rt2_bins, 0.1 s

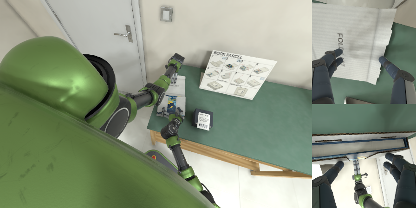R 446 209 47, 56 66 -50, -73 68 8, 96, tips 0 -57 145, 12 57 146, -12 55 147. L 715 380 31, -7 -5 -100, 84 54 -9, 86, tips 0 45 147, 12 -58 147, -12 -58 146. Base. Camera 80 42 809, 37 32 -87, 65 -76 0

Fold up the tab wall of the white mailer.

0 128 128 128 128 128 128 67 128 128 128 128 128 128 128 128 128 127 127 126 127 129 128 89 128 130 128 128 128 128 128 128 128 128 128 128
